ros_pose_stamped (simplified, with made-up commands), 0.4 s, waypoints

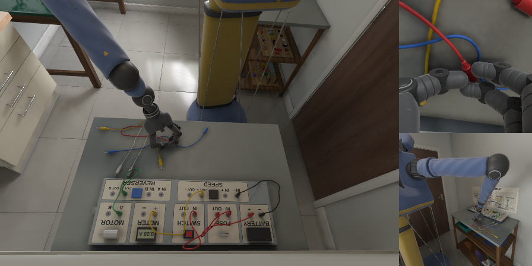R 550 -466 12, 27 25 -93, -34 93 16, 0, tips 0 -8 158, 15 16 160, -15 3 160. Base. Camera 961 -482 793, -49 17 -86, 21 97 8
pose: {position: {x: 0.5502, y: -0.4662, z: 0.0122}, orientation: {x: -0.156, y: 0.969, z: 0.106, w: 0.158}}
gripper: {position: 0.0000}
thumb: {thumb_x: 0.0000, thumb_y: -0.0085, thumb_z: 0.1582}
index: {index_x: 0.0152, index_y: 0.0164, index_z: 0.1595}
middle: {middle_x: -0.0152, middle_y: 0.0029, middle_z: 0.1596}
base: {forward: 0.0000, left: 0.0000, turn_left: 0.000}

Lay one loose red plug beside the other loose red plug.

pose: {position: {x: 0.5479, y: -0.4693, z: 0.0449}, orientation: {x: -0.156, y: 0.968, z: 0.107, w: 0.162}}
gripper: {position: 0.0004}
thumb: {thumb_x: 0.0000, thumb_y: -0.0001, thumb_z: 0.1525}
index: {index_x: 0.0152, index_y: 0.0086, index_z: 0.1557}
middle: {middle_x: -0.0152, middle_y: -0.0039, middle_z: 0.1548}
